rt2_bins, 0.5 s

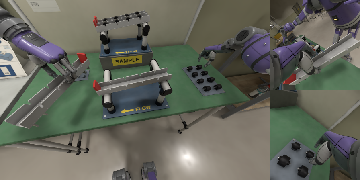R 577 -553 919, 0 0 -100, 100 0 0, 28, tips 15 17 124, 15 77 126, 6 43 74, -10 40 66. L 444 189 1051, -5 2 -100, 38 93 0, 38, tips 15 -19 124, 23 -72 125, 6 -72 125, -10 -42 56. Base. Head -11 52. Camera 168 -15 1278, 60 -12 -79, -20 -98 0

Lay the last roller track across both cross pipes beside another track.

0 128 128 128 128 128 128 181 128 128 128 128 128 128 128 128 128 128 128 128 134 93 153 129 130 201 193 128 128 128 128 128 128 128 128 128 128 128 128 128 128 128 128 128
